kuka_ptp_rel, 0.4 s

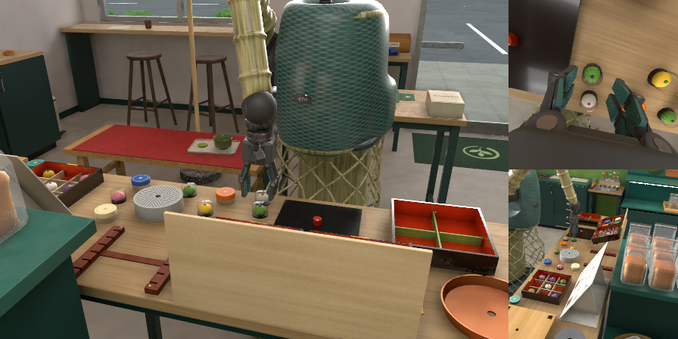R joints 143 -10 27 123 -25 -22 38, 545 33 916, 0 -1 -100, 23 -97 1, 62. Torso joints 645. Base. Camera 1460 552 1460, -78 -46 -42, -50 87 -1

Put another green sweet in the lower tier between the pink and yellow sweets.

PTP_REL {A1 0.03, A2 -0.33, A3 0.09, A4 -0.18, A5 0.13, A6 -0.17, A7 0.21}
